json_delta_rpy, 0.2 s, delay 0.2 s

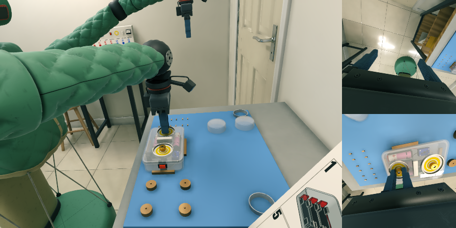R 663 -162 69, 0 0 -100, 1 -100 0, 17. L 762 339 258, 0 0 -100, 0 -100 0, 110. Base. Camera 737 -693 402, -9 87 -48, 99 4 -11

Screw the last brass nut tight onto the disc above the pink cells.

{"right": {"rotation": {"roll": 0.0, "pitch": 0.0, "yaw": -23.2}, "grip": 0.09}}
